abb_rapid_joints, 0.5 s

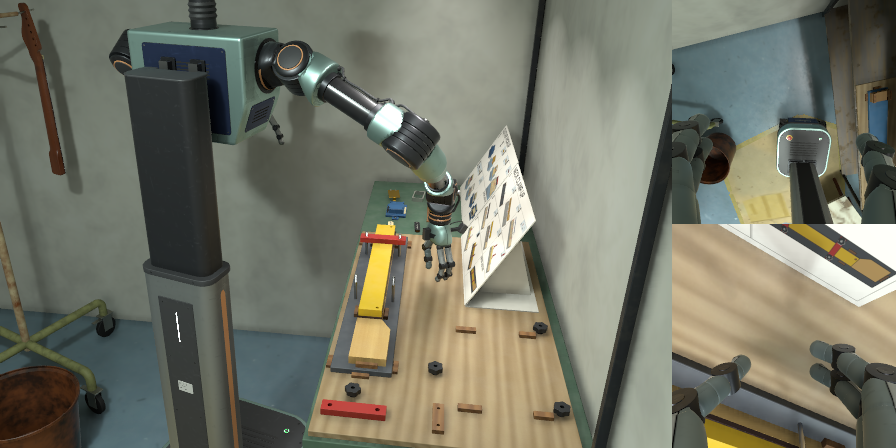R joints -38 66 93 64 -53 137, 263 -543 88, 0 0 -100, -70 -72 0, 53, tips 0 -39 146, 12 31 147, -12 31 147. L joints 38 -8 77 -6 -114 92, 593 183 277, 0 0 -100, 0 -100 0, 126, tips 0 75 145, 12 -74 147, -12 -74 147. Torso joints 890. Base. Camera -1228 -916 936, 83 37 -42, 41 -91 0
T_ROB_R: MoveAbsJ [-38.3,66.3,92.8,64.5,-52.6,137.2], vmax, fine, tool0;
T_ROB_R: g_MoveTo 53.0;
T_ROB_R: Set_thumb [0.0,-38.9,146.0];
T_ROB_R: Set_index [11.5,31.1,146.8];
T_ROB_R: Set_middle [-11.5,31.2,147.0];
T_ROB_L: MoveAbsJ [37.9,-7.5,76.5,-6.5,-114.2,91.8], vmax, fine, tool0;
T_ROB_L: g_MoveTo 126.1;
T_ROB_L: Set_thumb [0.0,75.1,145.5];
T_ROB_L: Set_index [11.5,-74.1,146.5];
T_ROB_L: Set_middle [-11.5,-74.1,146.5];
Set_torso [890.4];
Set_base [0.0,0.0,0.0];

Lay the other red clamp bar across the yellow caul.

T_ROB_R: MoveAbsJ [-38.6,66.5,92.2,64.9,-52.2,137.3], vmax, fine, tool0;
T_ROB_R: g_MoveTo 42.1;
T_ROB_R: Set_thumb [0.0,-29.8,145.0];
T_ROB_R: Set_index [11.5,29.4,146.4];
T_ROB_R: Set_middle [-11.5,28.8,146.6];
T_ROB_L: MoveAbsJ [37.8,-7.5,76.5,-6.6,-114.2,91.8], vmax, fine, tool0;
Set_base [0.1,0.0,0.0];
